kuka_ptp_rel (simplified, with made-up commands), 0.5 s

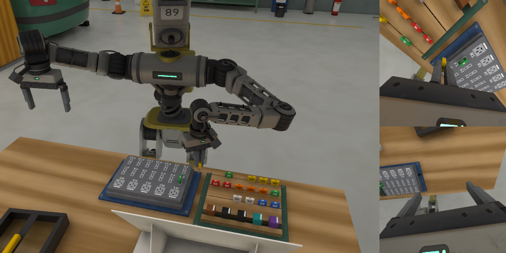R joints 128 62 -100 96 -69 111 -143, 400 -330 315, 0 0 -100, 0 -100 0, 110. L joints 75 45 -72 120 84 -102 102, 369 153 112, 0 0 -100, 47 -88 0, 8. Torso joints 426. Base. Camera 1177 208 790, -83 -9 -55, -12 99 1

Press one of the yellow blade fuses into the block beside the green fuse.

R: PTP_REL {A1 -0.05, A2 -0.01, A3 -0.02, A4 0.07, A5 -0.02, A6 -0.07, A7 0.06}
L: PTP_REL {A1 1.89, A2 -15.83, A3 -5.50, A4 -11.53, A5 -3.17, A6 2.64, A7 -24.48}
L: GRIP(0.0)
